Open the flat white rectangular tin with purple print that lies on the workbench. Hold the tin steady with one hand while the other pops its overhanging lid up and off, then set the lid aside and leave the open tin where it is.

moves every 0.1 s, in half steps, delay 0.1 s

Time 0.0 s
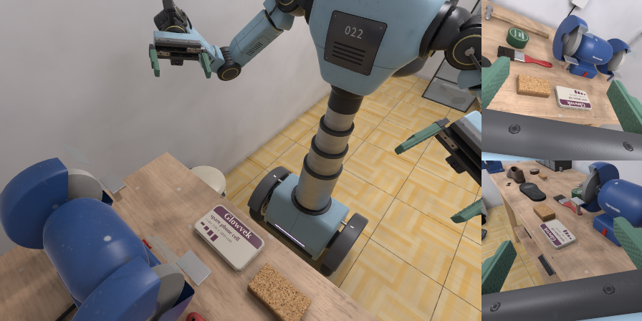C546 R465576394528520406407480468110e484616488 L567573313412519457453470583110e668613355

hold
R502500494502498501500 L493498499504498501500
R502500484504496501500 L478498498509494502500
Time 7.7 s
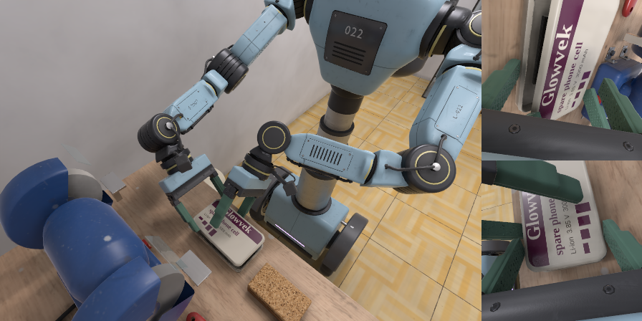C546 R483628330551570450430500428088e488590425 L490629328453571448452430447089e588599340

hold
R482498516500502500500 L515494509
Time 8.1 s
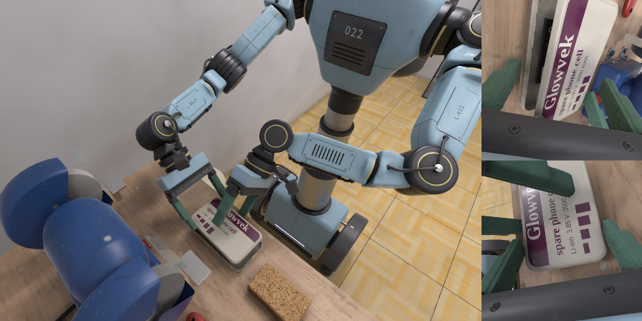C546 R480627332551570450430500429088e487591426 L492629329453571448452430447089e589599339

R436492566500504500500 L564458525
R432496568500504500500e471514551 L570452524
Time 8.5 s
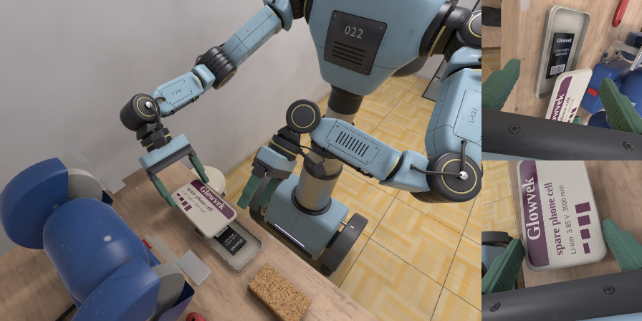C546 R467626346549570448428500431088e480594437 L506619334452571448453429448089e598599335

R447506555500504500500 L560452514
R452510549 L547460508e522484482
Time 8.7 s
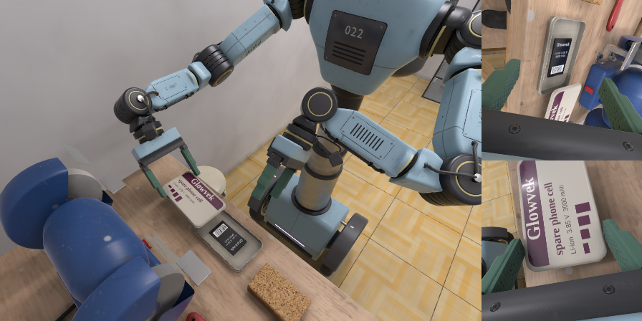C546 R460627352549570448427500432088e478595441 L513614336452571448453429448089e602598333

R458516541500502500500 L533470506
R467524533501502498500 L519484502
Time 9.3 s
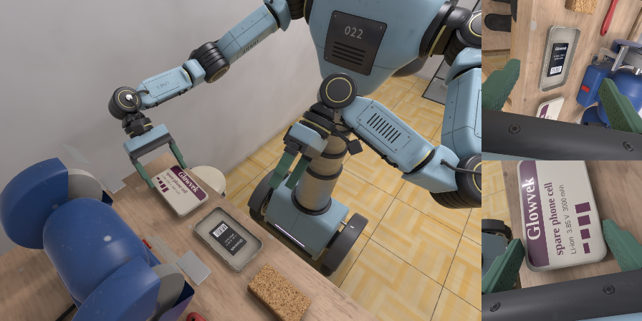C546 R450634363548570447425500434088e474596448 L519608337452571448452429448089e606596330

R499518502
R500510500
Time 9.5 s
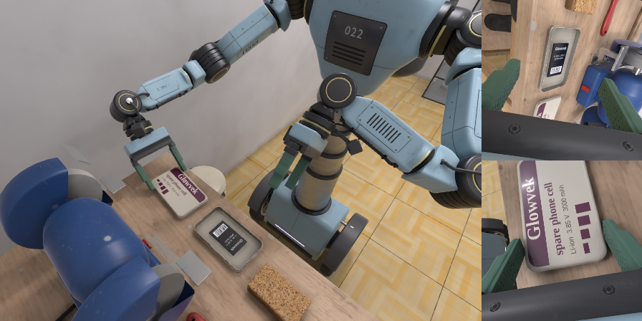C546 R450636363548570446425500434088e475596448 L519608337453571448452429448089e606596330

hold
hold
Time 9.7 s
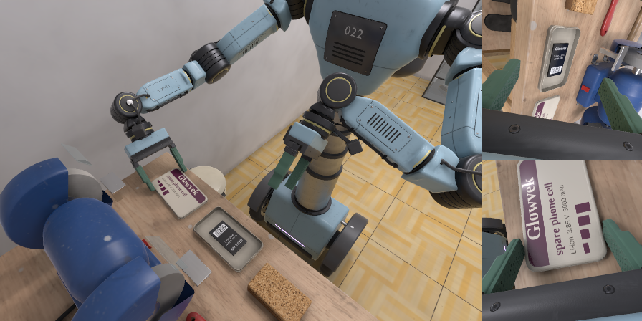C546 R450637363547570446425500434088e475596447 L519608337453571448452429448089e606596330

R500500500500500500513
hold
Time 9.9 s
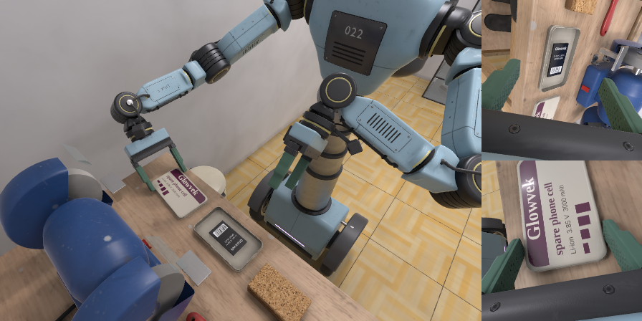C546 R450637363547570446425500434089e475596447 L519608337453571448452429448089e606596330

hold
hold
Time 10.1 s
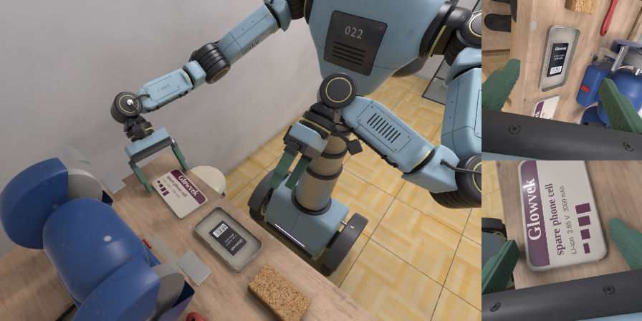C546 R450637363547570446425500434101e475596448 L519608337453571448452429448089e606596330

R499498502
R494486511
R488470521
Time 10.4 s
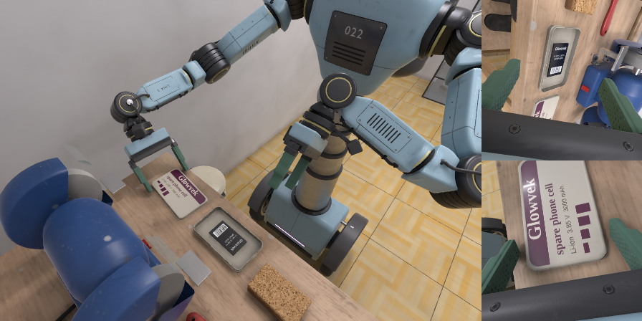C546 R450637363547570446425500434101e475596448 L519608337453571448452429448089e606596330

R489454537
R495442549500500500504
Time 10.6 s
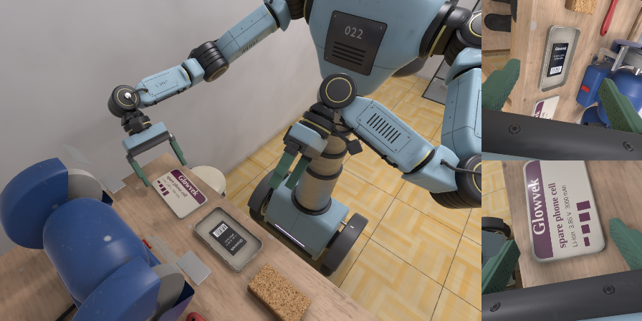C546 R448633366547570446425500434101e474596450 L519608337453571448452429448089e606596330

R506434558
R516432561500500500504e491514564
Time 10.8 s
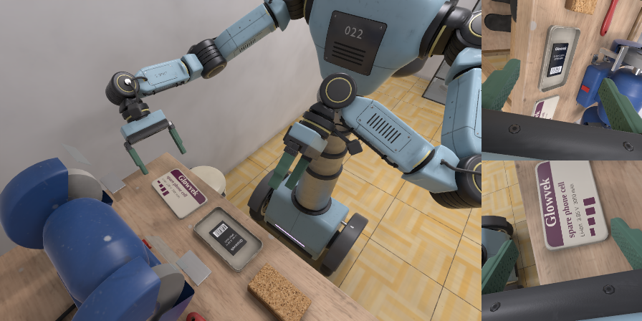C546 R448626372547570446425500434105e472597456 L519608337453571448452429448089e606596330

R524434560
R528440555
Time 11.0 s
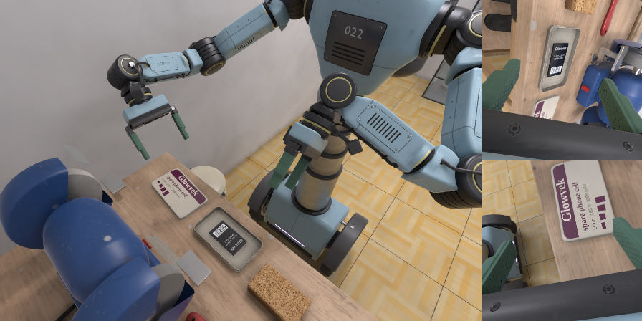C546 R450619379547570446425500434108e471598463 L519608337453571448452429448089e606596330

R527452547
R523464533
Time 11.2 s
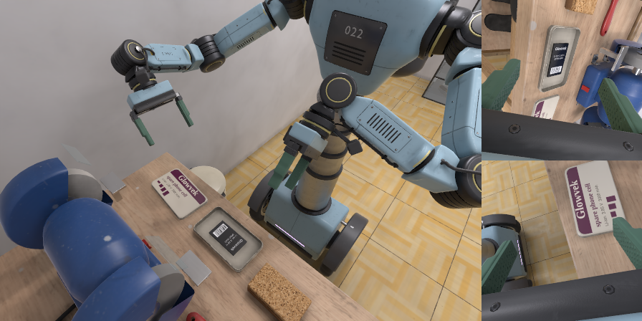C546 R454612385547570446425499434108e470599470 L519608337453571448452429448089e606596330

R512480517
R504494505
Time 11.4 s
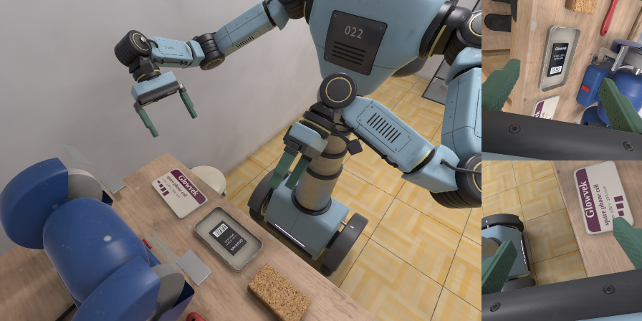C546 R456609388547570446425500434108e470599474 L519608337453571448452429448089e606596330

hold
hold
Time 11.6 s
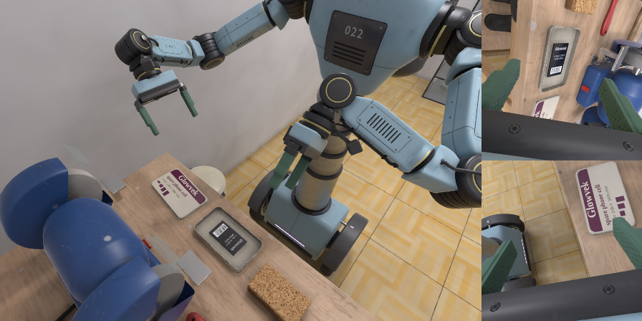C546 R456609388547570446425500434108e470599475 L519608337453571448452429448089e606596330

hold
hold
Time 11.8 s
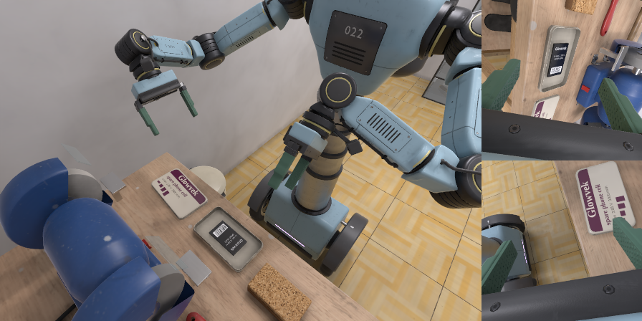C546 R456609388547570446425500434108e470599475 L519608337453571448452429448089e606596330

hold
hold
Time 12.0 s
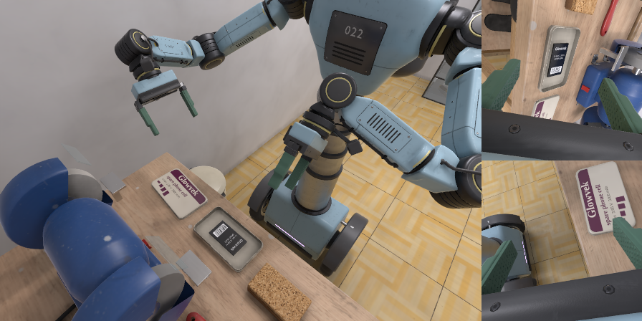C546 R456609388547570446425500434108e470599475 L519608337453571448452429448089e606596330

hold
hold
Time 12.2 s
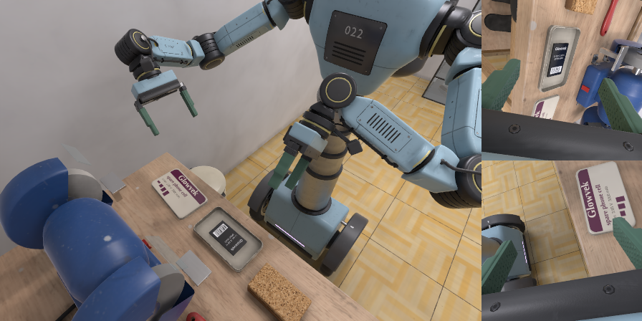C546 R456609388547570446425500434108e470599475 L519608337453571448452429448089e606596330

hold
hold
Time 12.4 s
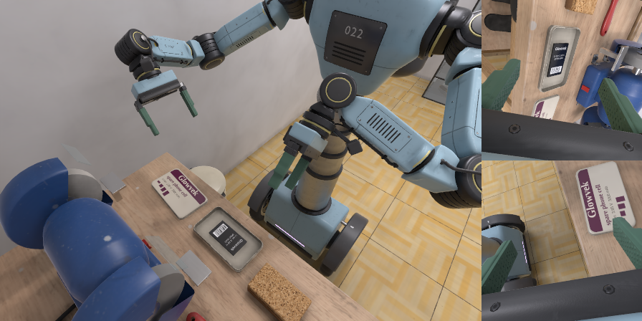C546 R456609388547570446425500434108e470599475 L519608337453571448452429448089e606596330

done
